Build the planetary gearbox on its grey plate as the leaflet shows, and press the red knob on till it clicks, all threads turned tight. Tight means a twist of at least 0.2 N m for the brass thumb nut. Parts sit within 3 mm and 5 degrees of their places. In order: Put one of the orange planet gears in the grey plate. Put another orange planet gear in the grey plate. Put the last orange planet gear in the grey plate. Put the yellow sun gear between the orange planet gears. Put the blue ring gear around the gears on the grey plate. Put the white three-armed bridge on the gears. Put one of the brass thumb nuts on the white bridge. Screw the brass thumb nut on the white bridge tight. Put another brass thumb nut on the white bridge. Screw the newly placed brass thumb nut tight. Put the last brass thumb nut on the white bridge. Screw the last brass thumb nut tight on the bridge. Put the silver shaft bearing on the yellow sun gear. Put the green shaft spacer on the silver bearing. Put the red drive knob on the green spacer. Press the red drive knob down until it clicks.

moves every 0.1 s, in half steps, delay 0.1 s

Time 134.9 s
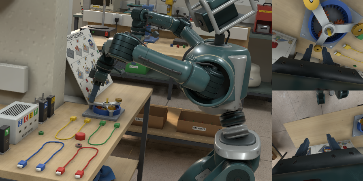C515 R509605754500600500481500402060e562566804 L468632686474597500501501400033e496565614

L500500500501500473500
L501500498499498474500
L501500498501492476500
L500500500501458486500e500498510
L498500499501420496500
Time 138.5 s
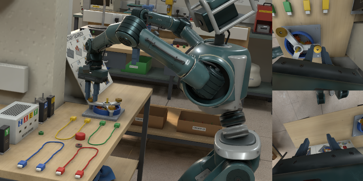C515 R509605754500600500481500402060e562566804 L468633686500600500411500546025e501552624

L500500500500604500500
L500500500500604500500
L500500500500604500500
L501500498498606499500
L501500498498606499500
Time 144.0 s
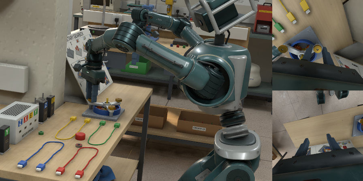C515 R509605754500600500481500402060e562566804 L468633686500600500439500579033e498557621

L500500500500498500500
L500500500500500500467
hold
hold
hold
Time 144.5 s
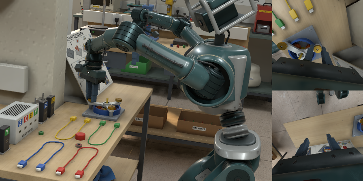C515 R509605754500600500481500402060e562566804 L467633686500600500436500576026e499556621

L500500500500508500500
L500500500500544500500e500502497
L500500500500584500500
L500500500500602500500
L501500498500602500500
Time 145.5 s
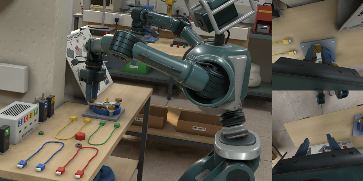C515 R509605754500600500481500402060e562566804 L468633687500600500571500571025e496564618

L500500497498606499500
L500500497498604499500
L500500497500606500500
L500500497500604500500
L498500496497606500500
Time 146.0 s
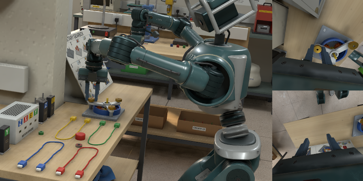C515 R509605754500600500481500402060e562566804 L468633687500600501599500490025e495567617

L498500496497606500500e498508499
L498500496498604499500
L497500498498606499500
L497500498498606499500
L497500498497604500500
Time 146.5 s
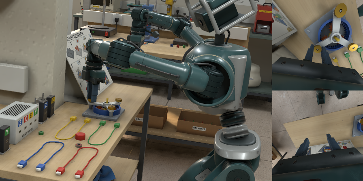C515 R509605754500600500481500402060e562566804 L468633687500600501546500411025e494571616

L497500498499606502500e498508499
L497500498499604502500
L496500499497604500500
L496500499497606500500
L497500500499598502510
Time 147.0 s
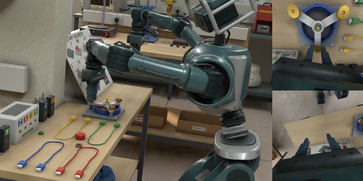C515 R509605754500600500481500402060e562566804 L468633686501600500444501417025e493575615

L497500500499562502508e500500500
L497500500500522500500
L499500502500504500500
hold
hold
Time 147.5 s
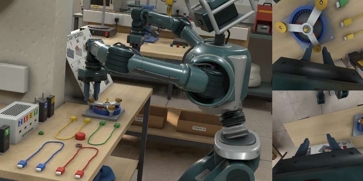C515 R509605754500600500481500402060e562566804 L467633686500600500423500436033e493575615

hold
L500500500500454500500
L500500500500410500500
L500500500500394500500e503484502
L501500498500392500500
L500498500502390501500
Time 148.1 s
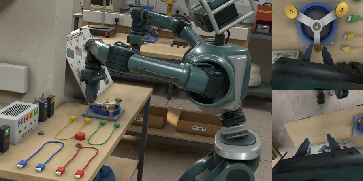C515 R509605754500600500481500402060e562566804 L468633686500600500465500406033e493574616

L500500500502392501500
L500500500500394500500
L500500500500392500500
L500500500500392500500e505480504
L500500500502392501500
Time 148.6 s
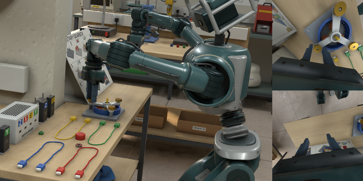C515 R509605754500600500481500402060e562566804 L468633686500600500561500420033e494571616

L500500500502390501500
L500500500500390500500
L498500499500392500500
L500500500500394500500
L501500498500394500500e506480505
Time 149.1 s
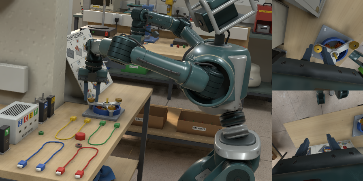C515 R509605754500600500481500402060e562566804 L467633686500600500598500519033e495566617

L500500500502392501500
L500498500502390501500
L500500500500394500500
L500500500500392500500
L500500500500392500500
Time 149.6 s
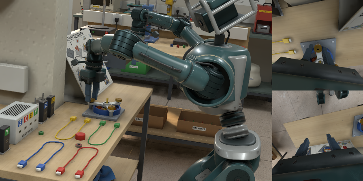C515 R509605754500600500481500402060e562566804 L468633686500600500546500589033e496562618

L500500500500392500500e509476512
L500500500500390500500
L500500500500392500500
L500500500500394500500
L500500500500394500500
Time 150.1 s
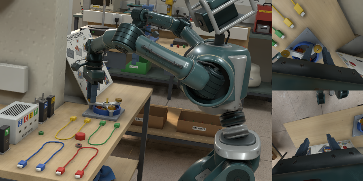C515 R509605754500600500481500402060e562566804 L468633686500600500449500586033e498557621

L500500500499398502500
L500500500499436502500
hold
hold
L501500498500500500467
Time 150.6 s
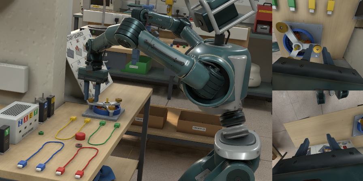C515 R509605754500600500481500402060e562566804 L468633686500600500406500534033e500553623

hold
hold
hold
L500500500500508500500
L500500500500546500500
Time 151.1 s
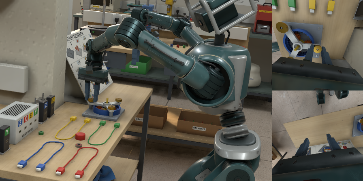C515 R509605754500600500481500402060e562566804 L468633686500600500406500534025e500553623

L500500500500586500500
L500500500498604499500e492516491
L500500500498606499500
L500500500498606499500
L501500498498608499500
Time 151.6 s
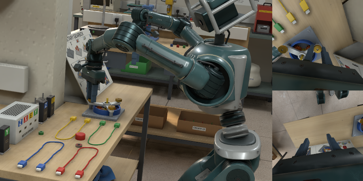C515 R509605754500600500481500402060e562566804 L468633686499600500452499588025e498557621

L501500498498608499500
L501500498498608499500
L501500498498610499500
L501500498496606499500
L501500498496608499500e497510500
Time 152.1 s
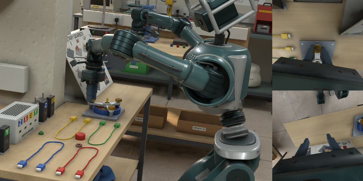C515 R509605754500600500481500402060e562566804 L468633687500600501549499587025e496563618

L500500497497608500500
L500500497497608500500
L500500497497606500500
L500500497497608500500
L500500497498608499500
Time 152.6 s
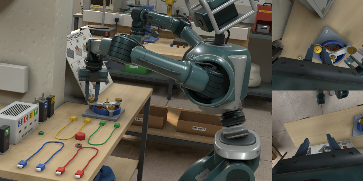C515 R509605754500600500481500402060e562566804 L468633687500600500600500505025e495567617

L500500497498606499500
L498500496500608500500e498506499
L497500498498606499500
L497500498497606500500
L497500498499608502500
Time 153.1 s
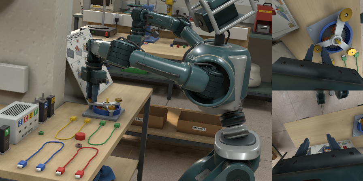C515 R509605754500600500481500402060e562566804 L468633687500600500558500419025e494571616

L497500498498608499500
L497500498497608500500
L496500499499608502500
L497500500499608502500
L497500500499600502510e499504502
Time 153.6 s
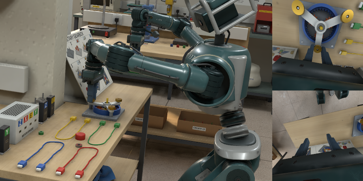C515 R509605754500600500481500402060e562566804 L468633686500600500453501412025e493575615

L497500500499562502508
L497500500499524502500
hold
hold
hold
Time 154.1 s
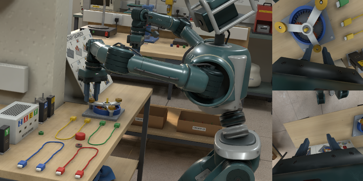C515 R509605754500600500481500402060e562566804 L467633686500600500423500436033e493575615

L502500501500456500500
L502500501500410500500
L500498500500394500500e503484502
L500500500502394501500
L500500500502392501500
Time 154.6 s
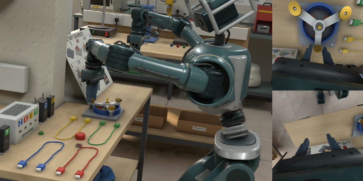C515 R509605754500600500481500402060e562566804 L468633686500600500475499403033e493574616

L501500498501392498500
L500500500501390498500
L500500500502392501500e503484502
L500500500500392503500
L500498500500392500500
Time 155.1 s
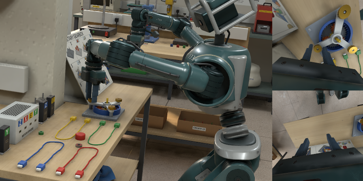C515 R509605754500600500481500402060e562566804 L468633686500600500569500427033e494571616

L500500500500394500500
L498500499502392501500
L500500500502392501500e505482504
L500500500500392500500
L500500500500394500500
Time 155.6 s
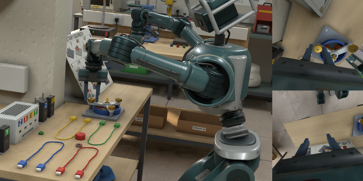C515 R509605754500600500481500402060e562566804 L468633686500600500598500519033e495567617

L500500500502392501500
L500500500502392501500e506480505
L502500501500394500500
L500500500500392500500
L498500499500390500500
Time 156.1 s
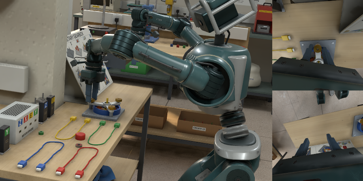C515 R509605754500600500481500402060e562566804 L468633686500600500537500593033e496563619

L501500498500392500500
L500500500499394502500e510476510
L502500501502392501500
L500498500502392501500
L500500500500392500500
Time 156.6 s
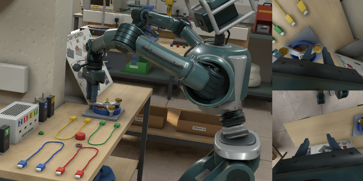C515 R509605754500600500481500402060e562566804 L468633686500600500440500580033e498558621

L500500500500400500500
L500500500500438500500
L500500500500478500500
L500500500
L500500500500500500467
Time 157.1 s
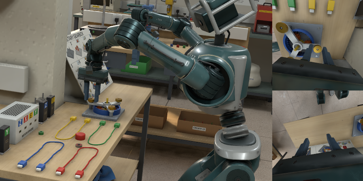C515 R509605754500600500481500402060e562566804 L468633686500600500406500534033e500554623

hold
hold
hold
L500500500500508500500
L500500500500546500500
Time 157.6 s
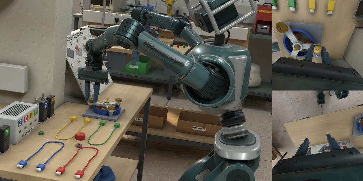C515 R509605754500600500481500402060e562566804 L468633686500600500406500535025e500554623

L500500500500586500500
L500500500500604500500e492516491
L500500500498608499500
L500500500498610499500
L500500500498610499500
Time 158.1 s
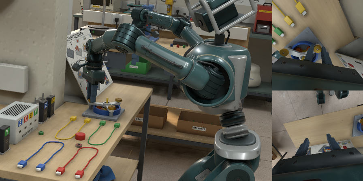C515 R509605754500600500481500402060e562566804 L468633686500600500462500593025e498558621

L501500498498608499500
L501500498498608499500
L501500498498608499500
L501500498498610499500e497510498
L501500498498608499500
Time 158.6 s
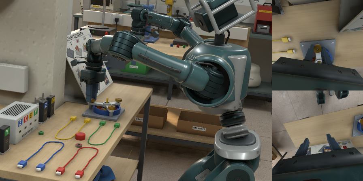C515 R509605754500600500481500402060e562566804 L468633687500600501559500581025e496564618

L500500497497606500500
L500500497497610500500
L500500497497608500500
L500500497497610500500
L500500497498608499500
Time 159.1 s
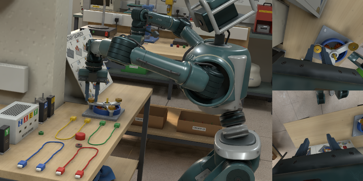C515 R509605754500600500481500402060e562566804 L468633687500600500599500483025e494569617

L500500497500610500500
L498500496500610500500e498508496
L497500498497608500500
L497500498497606500500
L497500498500594500500
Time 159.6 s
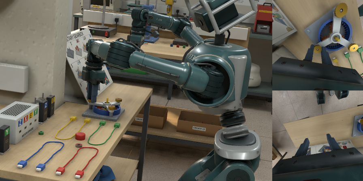C515 R509605754500600500481500402060e562566804 L468633687500600500546500411025e494571616

L497500498500582500500
L497500498500570500500
L498500499499558502500
L498500499499534502500
hold
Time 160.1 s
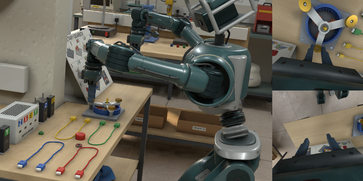C515 R509605754500600500481500402060e562566804 L468633686500600501483501401025e493574615

hold
L498500499498504499510
hold
L500500500
hold
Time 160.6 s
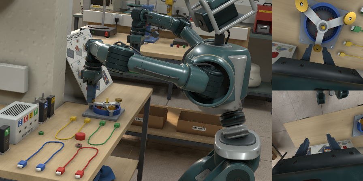C515 R509605754500600500481500402060e562566804 L467633686500600500480500402035e493574616

hold
hold
L500478500
L500456497500496500500
L498444476500476500500e510466480
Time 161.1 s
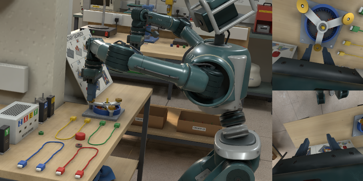C515 R509605754500600500481500402060e562566804 L468630686500600500480500402035e493574616

L501446450500454500509
L500466424500440500500
L499488409500434500500
L500502402500434500500
L499504399500434500500
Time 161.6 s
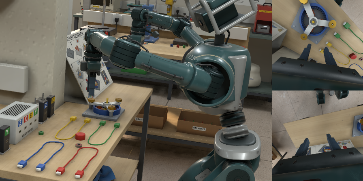C515 R509605754500600500481500402060e562566804 L468621669500600500527500404044e497567603

L498504400500434500500e536498420
L498502400500434500500
L500502402500434500500
L499504399500434500500
L498504400500434500500
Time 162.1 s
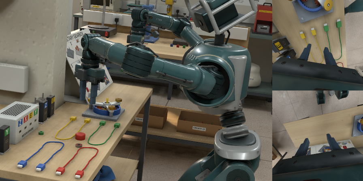C515 R509605754500600500481500402060e562566804 L467622639500600501582501443044e510569576

L500502402498434499500
L501502403498436499500e547510448
L500502402500436500500
L498502400499434502500
L498506400498436499500
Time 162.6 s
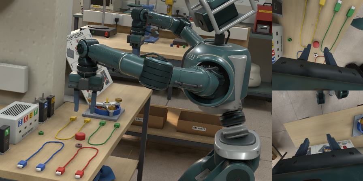C515 R509605754500600500481500402060e562566804 L467623615500600501600500495044e521572564

L499520409500450500500
L501536420500466500500
L499546449498482499500
L499548479
L501536496499500502500
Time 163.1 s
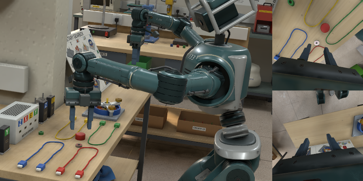C515 R509605754500600500481500402060e562566804 L467631595501600500595499530044e531579556

L500520500
L499508502
hold
hold
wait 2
L500514497500500500492
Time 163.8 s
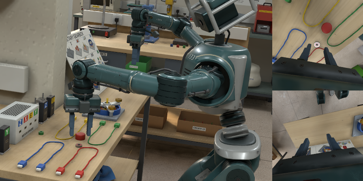C515 R509605754500600500481500402060e562566804 L467635595500600500596500529044e532581556

L500528497
L500534497
L500532497
L500524497
L498514499
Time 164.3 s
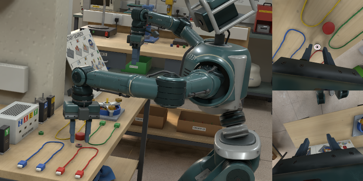C515 R509605754500600500481500402060e562566804 L467642594500600500596500529036e531582555

L500508500
hold
L500502500
L500500500500500500464
hold
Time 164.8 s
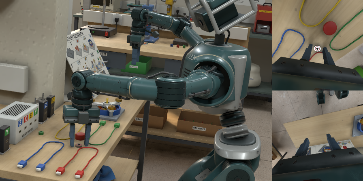C515 R509605754500600500481500402060e562566804 L467644594500600500596500530036e531583555

hold
hold
hold
hold
L500478500e503488500
